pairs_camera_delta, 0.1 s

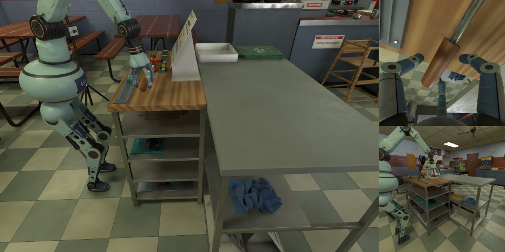R -214 -212 1058, 18 82 54, 98 -16 -9, 79, tips 0 -49 147, 40 24 147, -41 24 147. Base. Camera 1332, 0 -83 -56

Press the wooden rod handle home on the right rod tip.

position x=+0 y=+1 z=-2 grip=+1 thumb thumb_x=+0 thumb_y=+0 thumb_z=+0 index index_x=+0 index_y=+0 index_z=+0 middle middle_x=+0 middle_y=+0 middle_z=+0
